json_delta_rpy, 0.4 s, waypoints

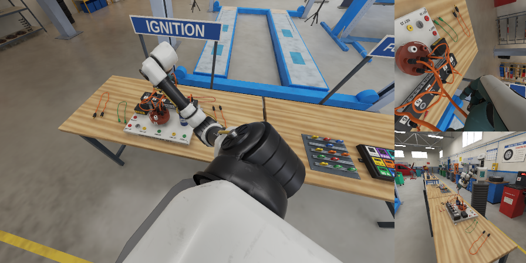R 508 -446 329, 3 -63 -77, 93 30 -21, 37, tips 15 11 125, 14 82 125, 6 44 74, -10 40 66, -21 39 60. Base. Head -52 55. Camera 36 -62 736, 35 -45 -82, -79 -61 0

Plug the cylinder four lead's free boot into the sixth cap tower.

{"arm": {"position": {"x": -1.0, "y": 5.8, "z": 9.3}, "rotation": {"roll": -0.2, "pitch": 0.0, "yaw": 0.0}, "thumb": {"thumb_x": -0.7, "thumb_y": -0.5, "thumb_z": -0.5}, "index": {"index_x": 0.0, "index_y": 0.1, "index_z": 0.0}, "middle": {"middle_x": 0.0, "middle_y": -0.4, "middle_z": -0.2}, "little": {"little_x": 0.4, "little_y": 0.0, "little_z": -0.6}}, "base": {"forward": -0.2, "left": -0.3, "turn_left": -0.1}}
